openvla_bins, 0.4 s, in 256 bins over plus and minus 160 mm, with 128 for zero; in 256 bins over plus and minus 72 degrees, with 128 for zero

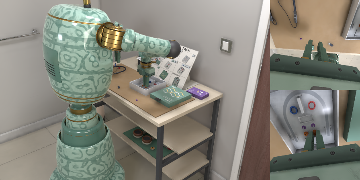R 69 -35 1830, 1 89 45, 66 33 -67, 8. L -113 -195 1915, 1 89 46, 50 40 -77, 17. Base. Camera 844, -1 -89 -45

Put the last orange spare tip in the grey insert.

128 134 131 128 128 128 19 128 128 128 128 128 128 39 128 128 128
